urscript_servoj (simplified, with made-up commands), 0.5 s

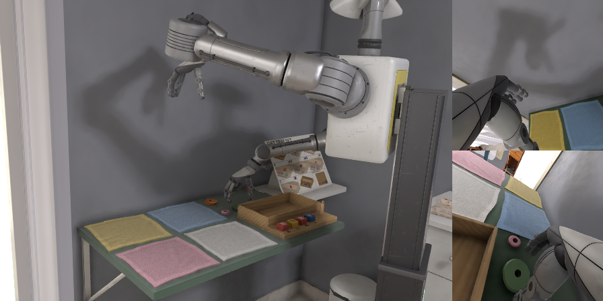R joints 22 50 -40 87 68 -42 -23, 611 -345 52, -1 0 -100, 71 71 -1, 81, tips 11 3 134, 26 99 136, 7 99 136, -11 44 71. L joints 98 38 -68 83 -112 85 -114, 675 -17 528, 0 0 -100, -100 0 0, 104, tips 9 10 133, 25 -112 135, 6 -113 135, -11 -113 131. Torso joints 888. Base. Camera -195 1266 669, 47 -86 -22, -87 -49 4
right: servoj([0.3880, 0.8686, -0.7046, 1.5234, 1.1916, -0.7410, -0.4051])
right: rq_move(57)
right: set_thumb([0.011, 0.003, 0.134])
right: set_index([0.026, 0.099, 0.136])
right: set_middle([0.007, 0.099, 0.136])
right: set_ring([-0.011, 0.044, 0.071])
left: servoj([1.7038, 0.6556, -1.1821, 1.4531, -1.9584, 1.4781, -1.9865])
left: rq_move(0)
left: set_thumb([0.009, 0.010, 0.133])
left: set_index([0.025, -0.112, 0.135])
left: set_middle([0.006, -0.113, 0.135])
left: set_ring([-0.011, -0.113, 0.131])
set_torso([0.888])
set_base([0.000, 0.000, 0.0000])

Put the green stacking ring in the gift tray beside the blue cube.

right: servoj([0.3869, 0.8488, -0.7129, 1.4895, 1.1876, -0.7213, -0.4302])
right: rq_move(58)
set_base([0.000, 0.000, -0.0002])
